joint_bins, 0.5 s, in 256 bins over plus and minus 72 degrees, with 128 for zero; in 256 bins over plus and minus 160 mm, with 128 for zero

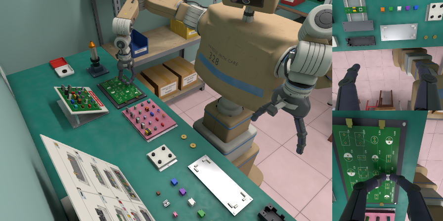R joints 118 61 -130 110 -70 5 -45, 343 -421 38, 0 0 -100, -100 -1 0, 3, tips 0 -9 145, 0 10 145. L joints 170 46 -134 123 -84 50 -120, 275 351 291, 0 0 -100, 0 -100 0, 126, tips 0 75 146, 0 -74 147. Torso joints 424. Base. Camera 785 528 787, -43 -59 -68, -81 59 0

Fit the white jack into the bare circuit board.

127 128 128 128 129 127 128 0 128 128 128 128 128 128 128 128 128 128 128 128 128 255 128 128 128 128 128 128 128 128 128 128
